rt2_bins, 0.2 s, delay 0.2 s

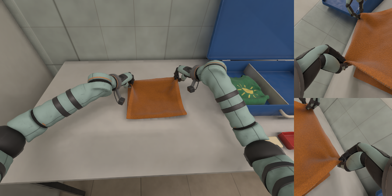R 674 -185 96, 33 9 -94, 81 49 33, 0, tips 11 36 104, 16 49 106, 4 41 102. L 653 49 85, 41 -10 -91, -71 60 -38, 0, tips 12 -39 102, 16 -47 105, 3 -48 104. Base. Head -3 36. Camera 193 -5 508, 66 -4 -75, -5 -100 1

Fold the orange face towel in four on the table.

0 132 128 120 128 128 128 255 128 128 128 128 128 128 128 128 128 132 128 121 128 128 128 255 128 128 128 128 128 128 128 128 128 128 128 128 128 128
